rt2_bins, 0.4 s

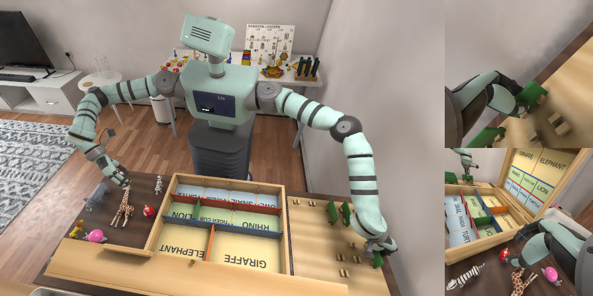R 515 -218 201, -27 34 -90, 77 63 0, 34, tips 13 16 104, 20 62 105, 6 63 105. L 475 689 50, 0 3 -100, 14 -99 -3, 12, tips 13 -25 105, 20 -47 105, 6 -52 105. Base. Camera 854 257 818, -67 -20 -71, -28 96 -1

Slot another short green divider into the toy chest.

0 128 128 128 128 128 128 147 128 128 128 128 128 128 128 128 128 128 128 128 128 128 128 239 128 125 128 128 131 128 128 130 128 128 128 128
